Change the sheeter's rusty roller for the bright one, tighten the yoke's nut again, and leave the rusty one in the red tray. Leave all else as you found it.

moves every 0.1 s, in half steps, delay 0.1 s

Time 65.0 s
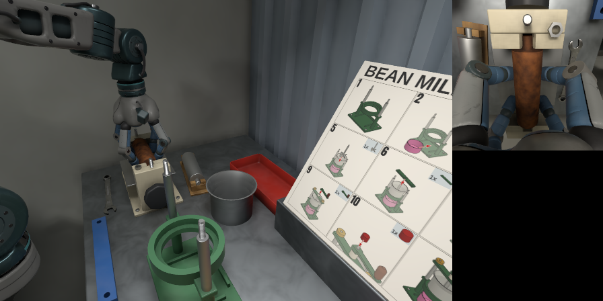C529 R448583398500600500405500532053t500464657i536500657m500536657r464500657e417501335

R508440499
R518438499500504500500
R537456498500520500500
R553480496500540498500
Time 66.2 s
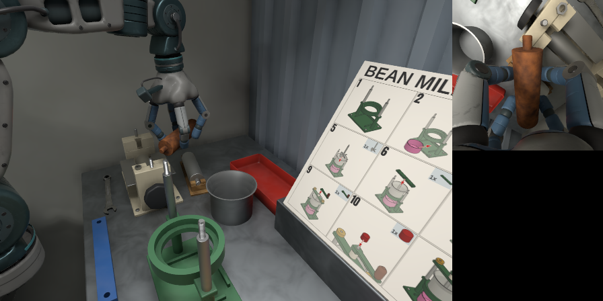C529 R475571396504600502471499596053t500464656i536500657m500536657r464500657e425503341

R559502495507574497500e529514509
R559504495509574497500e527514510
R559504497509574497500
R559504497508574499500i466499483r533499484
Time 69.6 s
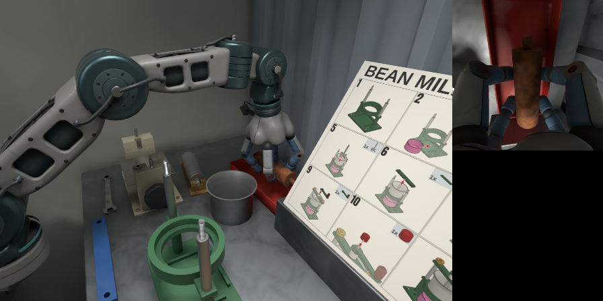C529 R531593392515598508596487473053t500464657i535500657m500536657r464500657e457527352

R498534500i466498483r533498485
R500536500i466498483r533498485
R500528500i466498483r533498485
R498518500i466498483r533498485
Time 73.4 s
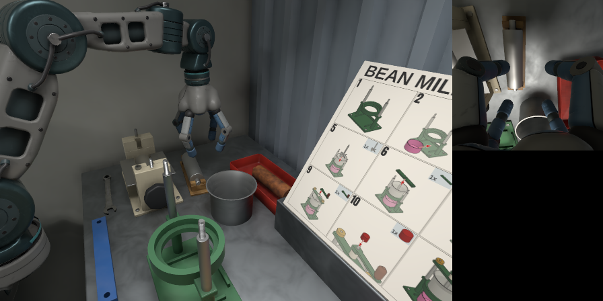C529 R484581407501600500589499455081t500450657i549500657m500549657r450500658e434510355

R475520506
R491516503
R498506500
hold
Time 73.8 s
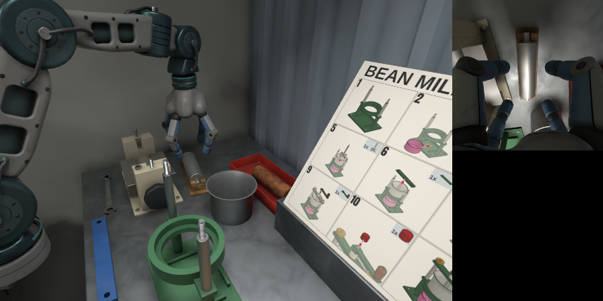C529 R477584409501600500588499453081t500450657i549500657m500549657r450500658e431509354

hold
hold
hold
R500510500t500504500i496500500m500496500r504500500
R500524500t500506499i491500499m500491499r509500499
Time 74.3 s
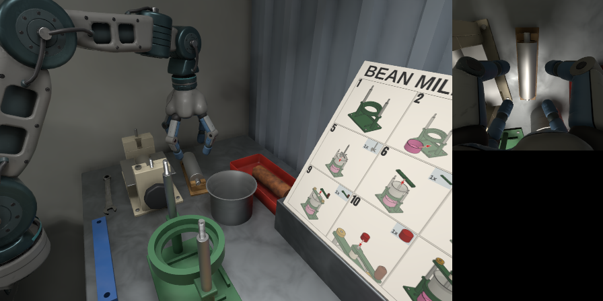C529 R477584409500600500588500453081t500450657i549500657m500549657r450500658e431509354

R500540500t500504500i497500500m500497500r504500500
R498552500t500507499i490500498m500490498r511500498
R498556500t500500501i502500500m500502500r499500500
R498552500m500502501
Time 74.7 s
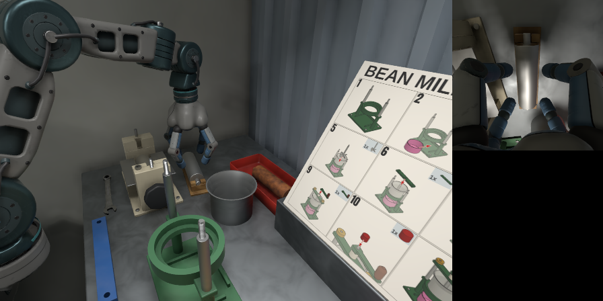C529 R477593409500600500588500453065t500457657i541500656m500541656r459500657e432510355

R498540500r495500501
R500528500i502500501
R500514500m500501500
hold
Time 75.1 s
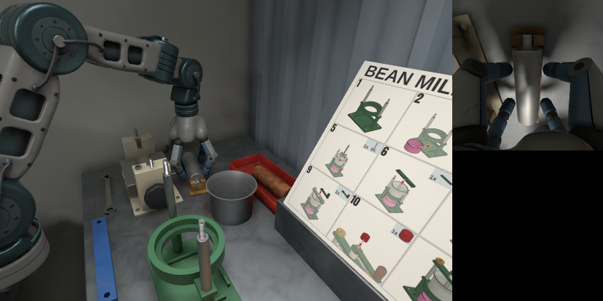C529 R477601409500600500588500453071t500455658i546500657m500545658r456500657e434511357

hold
Rt500506500i495500500m500495500r504500500
Rr505500500
Rt500506500i495500500m500495500
Rt500506500i495500500m500495500r505500500
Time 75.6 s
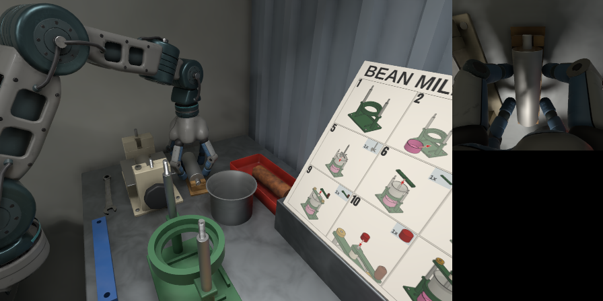C529 R477601409500600500588500453064t500459658i542500658m500542657r458500657e434512357

R500500498t500501499i495500500m500499500r505500500
Ri499500500
Rt500510497i487500496m500487496r511500497
Rt500520494i474500490m500473490r524500491
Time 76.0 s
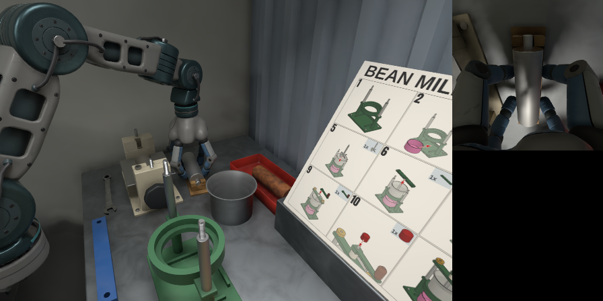C529 R477601409500600500588500453061t500461658i540500658m500541658r462500658e434511357

Rt500526490i464500483m500464484r534500484
Rt500524490
hold
Ri466500484
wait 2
R500486500
R500474500
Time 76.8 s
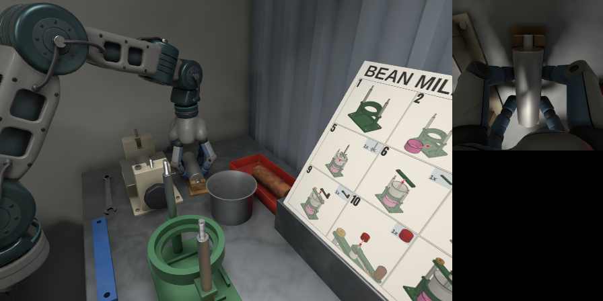C529 R477602409500600500588500453055t500464657i538500657m500538657r465500657e434511357

R500460502
R500450500
R498436500
R494426497500498500500
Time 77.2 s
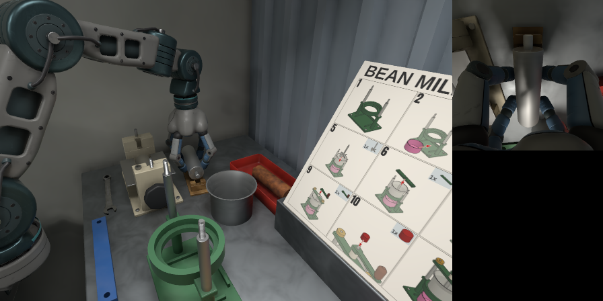C529 R477595409500600500588500453055t500464657i538500657m500538657r465500657e432510355

R475420490500496500500
R454422481500494500500
R433432474500490500500
R422444468500484502500
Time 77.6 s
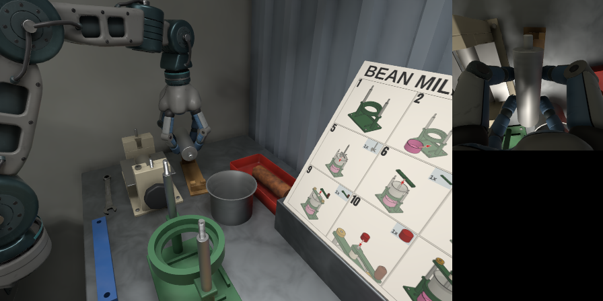C529 R472579407501600500589500455055t500464657i538500657m500538657r465500657e427505351

R416456465498482502500
R418468465498484500500
R434498472500490502500
R452524481500494502500e489496466
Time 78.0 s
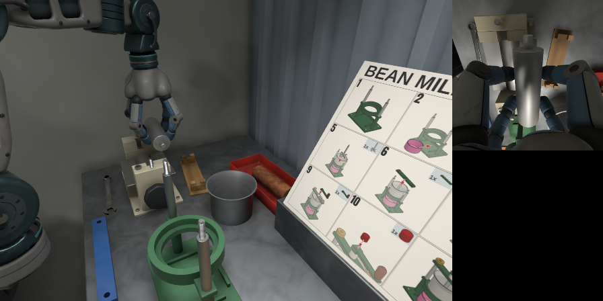C529 R455570400501600500594499466055t500464657i538500657m500538657r465500657e416500339

R476536488
R491532495
R498518500t500522491m501466484
Rm501466484
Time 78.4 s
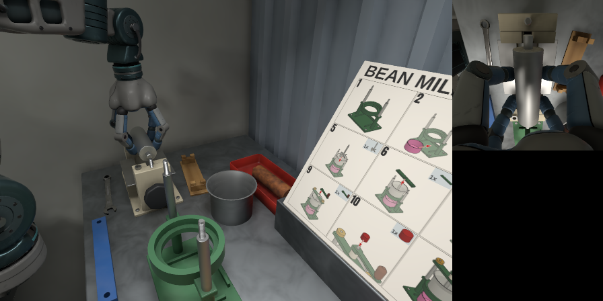C529 R448576398500600500595500468055t500464657i538500657m500538657r465500657e415500335

Rm501466484
Rm501466484
Rm501466484
R500498500m501466484
R498500502i466501484m502466484r532501484
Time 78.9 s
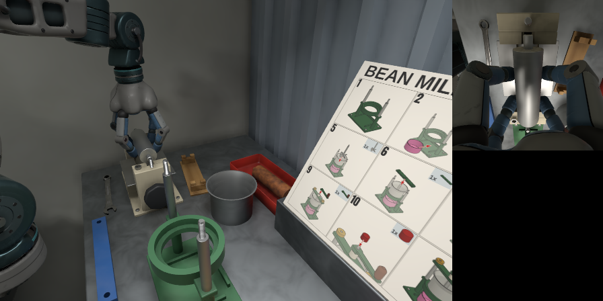C529 R448577398500600500595500468055t500464657i538500657m500538657r465500657e415500335

R498502502i466501484m502466484r532501484
R498506500i466501484m502466484r532501484
R500508500i466501484m502466484r532501484
R500508500i466501484m502466484r532501484
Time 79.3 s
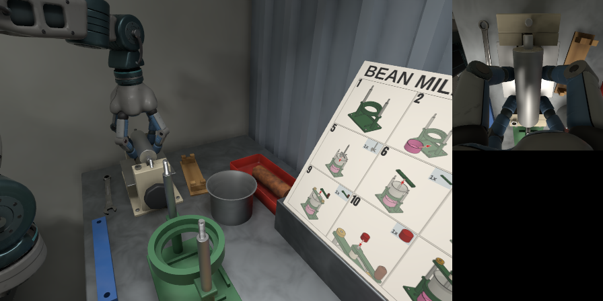C529 R448578398500600500595500468055t500464657i538500657m500538657r465500657e415500335

R500508500i466501484m502466484r532501484
R500508498i466501484m502466484r532501484
R500506498i466501484m502466484r532501484
R500506500i466501484m502466484r532501484
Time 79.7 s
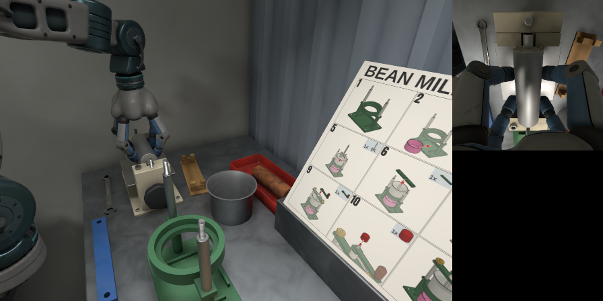C529 R448580398500600500595500468055t500464657i538500657m500538657r465500657e415500335

R500508500i466501484m502466484r532501484
R500508500i466501484m502466484r532501484
R500506500t500522492i466501484m502466484r532501484
R500506500i466501484m502466484r532501484
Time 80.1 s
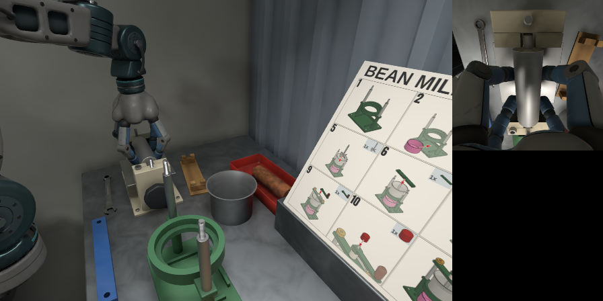C529 R448583398500600500595500468055t500464657i538500657m500538657r465500657e416500336

R500508500i466501484m502466484r532501484
R500508500i466501484m502466484r532501484
R498508500i466501484m502466484r532501484
R498508500i466501484m502466484r532501484
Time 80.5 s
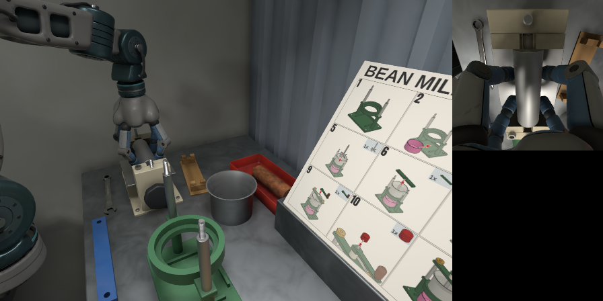C529 R448585398500600500595500468055t500464657i538500657m500538657r465500657e416500336

R500508500i466501484m502466484r532501484
R500508500i466501484m502466484r532501484
R500508498i466501484m503466484r532501484
R500498500i466501484m503466484r532501484
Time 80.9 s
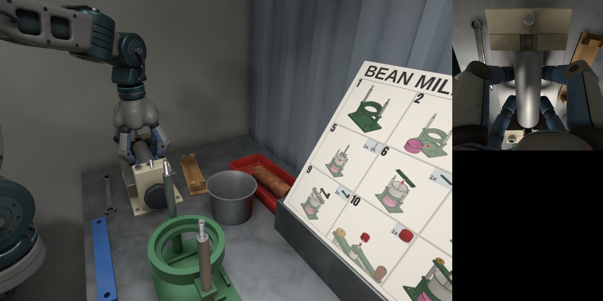C529 R448586398500600500595500468055t500464657i538500657m500538657r465500657e416500337

Ri466501484m503466484r532501484
Ri466501484m503466484r532501484
Ri466501484m503466484r532501484
Ri466501484m503466484r532501484
Ri466501484m503466484r532501484
R500500498t500515494i475501490m502475490r523501490
Rt500505499i492500498m501493498r507500498
Rt500499500i501500500m500501500r499500500
Rt500497500i503500500m500503500r497500500
Rt500494500i505500500m500505500r495500500
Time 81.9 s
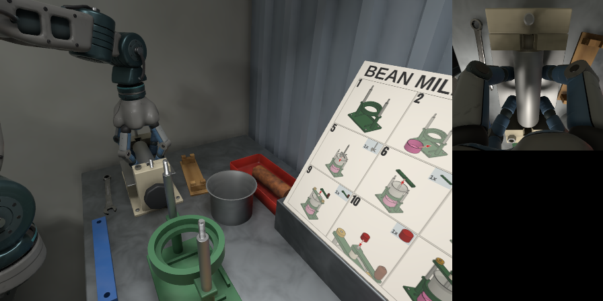C529 R448586398500600500595500468057t500463657i539500657m500539657r463500657e416500337

Rt500491500i507500500m500507500r492500500
Ri507500500m500508500r492500500
Rt500497500i503500500m500502500r495500500
Ri499500500r499500500
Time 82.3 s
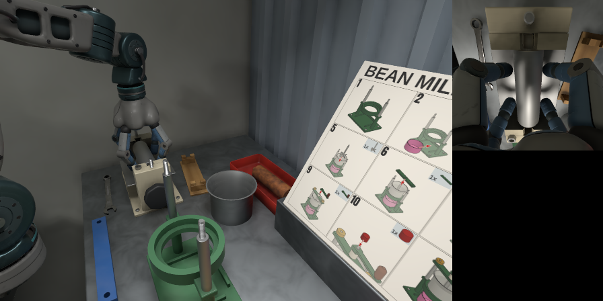C529 R448586398500600500595500468073t500454657i546500657m500546657r456500657e416500336

Ri499500500
Ri499500500
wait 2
R500488500i499500500r501500500
R500472500t500504499i494500499m500494499r506500499
R500452500t500500501i499500500m500500501r500500501
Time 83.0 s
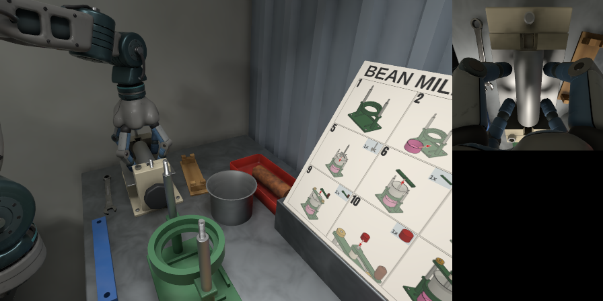C529 R448585398500600500595500468073t500454657i546500657m500546657r455500657e416500336

R499438496t500503500i495500500m500496500r504500500
R497428477t500499501i502500501m500501501r498500501
R495428455m500501500
R491448426t500499500
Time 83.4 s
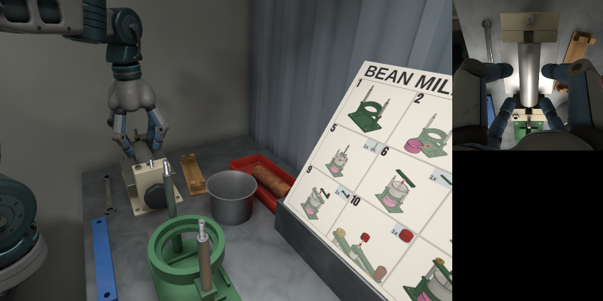C529 R448573396500600500595500469068t500456657i542500657m500543657r458500657e414499333

R488474405
R486492395
R486498393
R486500393
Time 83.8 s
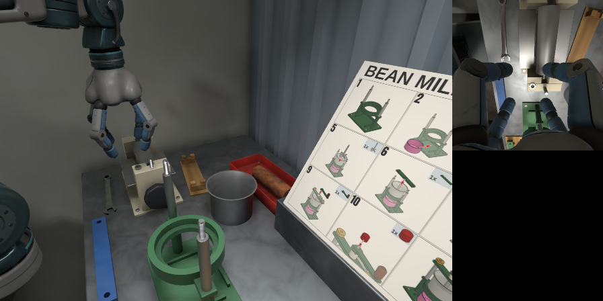C529 R446566378501600501595500468070t500456658i545500658m500545657r456500658e407499316

R486502393
R486510395
R487524401
R489546415e462508448
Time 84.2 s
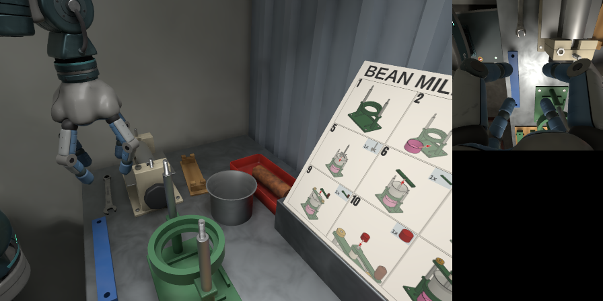C529 R443566355501600501595500468071t500456658i545500658m500545657r456500658e396502299

R492566432
R495574457
R497570479
R499556494
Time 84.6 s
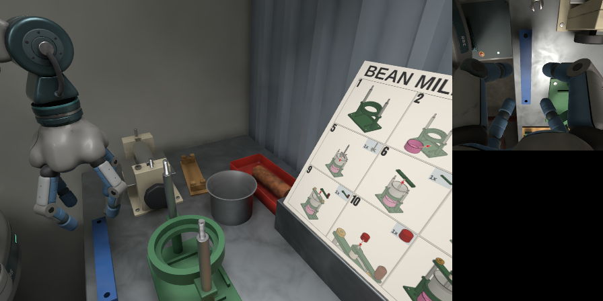C529 R441579340500600500595500469071t500456658i545500658m500545657r456500658e390503291

R500540498
R500520500
R500506500
hold
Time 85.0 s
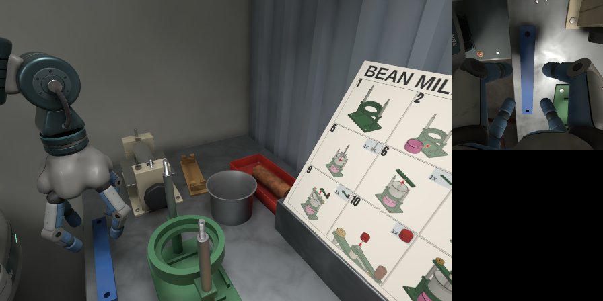C529 R441588340500600500595500468071t500456658i545500658m500545657r456500658e391502292

hold
R500510500t500505500i494500500m500495500r505500500e509494495
R500520500e514492498
R498534500t500505500m500495500e517492505
